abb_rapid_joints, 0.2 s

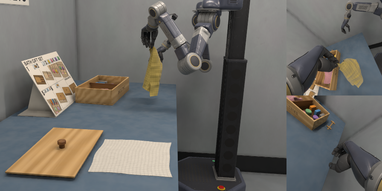R joints 31 -6 -19 131 8 -89 -10, 373 -222 142, 0 5 -100, 100 1 0, 30, tips 15 24 124, 21 69 125, 4 69 125, -13 70 121, -28 72 109. L joints 61 51 -35 109 95 -112 -33, 377 235 323, 3 -18 -98, -35 92 -18, 0, tips 13 -42 124, 22 -50 126, 5 -50 125, -12 -47 122, -28 -49 109. Torso joints 635. Base. Camera 268 1873 475, 9 -96 -26, -100 -10 2
T_ROB_R: MoveAbsJ [31.4,-6.2,-18.6,130.9,8.4,-89.5,-10.4], vmax, fine, tool0;
T_ROB_R: g_MoveTo 29.8;
T_ROB_R: Set_thumb [14.7,24.2,124.2];
T_ROB_R: Set_index [20.8,68.9,125.2];
T_ROB_R: Set_middle [4.1,69.1,125.1];
T_ROB_R: Set_ring [-12.9,70.2,121.2];
T_ROB_R: Set_little [-28.0,71.9,109.3];
T_ROB_L: MoveAbsJ [60.9,51.4,-34.7,108.6,95.0,-111.6,-32.9], vmax, fine, tool0;
T_ROB_L: g_MoveTo 0.0;
T_ROB_L: Set_thumb [12.8,-41.7,124.3];
T_ROB_L: Set_index [21.9,-50.0,125.6];
T_ROB_L: Set_middle [5.2,-50.2,125.0];
T_ROB_L: Set_ring [-12.3,-47.0,122.0];
T_ROB_L: Set_little [-27.5,-49.3,109.2];
Set_torso [635.3];
Set_base [0.0,0.0,0.0];

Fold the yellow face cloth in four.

T_ROB_R: g_MoveTo 29.9;
T_ROB_R: Set_thumb [14.8,24.2,124.2];
T_ROB_R: Set_index [20.8,68.3,125.1];
T_ROB_R: Set_middle [4.1,69.2,125.1];
T_ROB_R: Set_little [-27.9,72.1,109.3];
T_ROB_L: Set_thumb [19.7,-76.7,104.8];
T_ROB_L: Set_index [18.8,-29.6,115.1];
T_ROB_L: Set_middle [5.1,-40.5,119.7];
T_ROB_L: Set_ring [-12.3,-46.9,122.0];
T_ROB_L: Set_little [-27.6,-49.2,109.3];
Set_base [0.0,0.1,0.0];
